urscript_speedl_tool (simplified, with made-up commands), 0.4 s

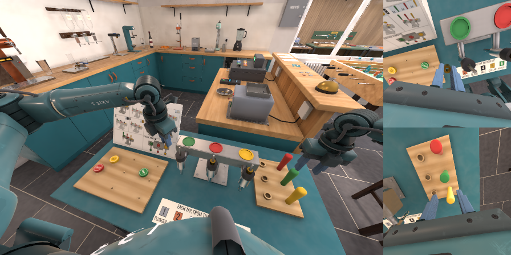R 413 406 254, 0 100 0, 96 0 -29, 46. L -94 346 330, 9 99 8, 71 0 -70, 16. Base. Head 11 40. Camera 592, 0 64 77, 100 0 0

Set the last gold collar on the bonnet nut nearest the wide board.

right: speedl(in_tool([0.000, 0.000, 0.000, 0.00, 0.00, 0.00]), a=5)
right: rq_move(149)
left: speedl(in_tool([0.031, 0.127, -0.083, 0.00, 0.00, 0.00]), a=5)
left: rq_move(255)
set_base([0.000, 0.000, 0.000])
set_head([0.00, 0.00])
